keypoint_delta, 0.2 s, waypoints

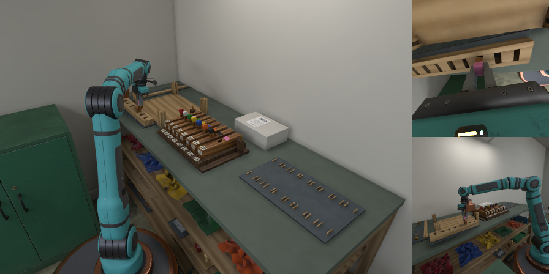R -400 645 1479, -19 98 4, 62 15 -77, 16. Base. Camera 1610, 0 51 86, 100 1 0

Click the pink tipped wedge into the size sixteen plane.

R484497520530508462511498486 B500500500
